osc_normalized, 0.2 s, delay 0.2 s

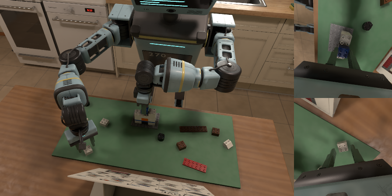R 654 -269 52, 0 0 -100, 67 -74 0, 47. L 457 -58 113, 0 0 -100, 100 0 0, 31. Base. Camera 1080 52 843, -68 -11 -72, -17 99 1

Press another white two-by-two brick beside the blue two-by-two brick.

[0.000, 0.000, 0.000, 0.000, 0.000, 0.000, 0.15, -0.007, 0.009, -0.020, 0.000, 0.000, 0.014, 0.72, 0.000, 0.000, 0.000]
